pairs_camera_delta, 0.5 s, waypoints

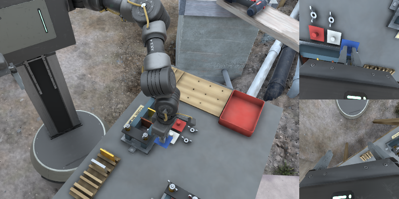R -456 -21 771, -1 64 76, 85 -40 34, 110. L 52 138 915, -1 65 76, -51 65 -56, 14. Base. Camera 1716, 1 -64 -76

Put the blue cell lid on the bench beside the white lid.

R: position x=+0 y=+0 z=+0 | L: position x=+2 y=+33 z=+36 rotation rx=-0.2 ry=+0.1 rz=-0.1 grip=-14 | base forward=+0 left=+0 turn_left=+0.0
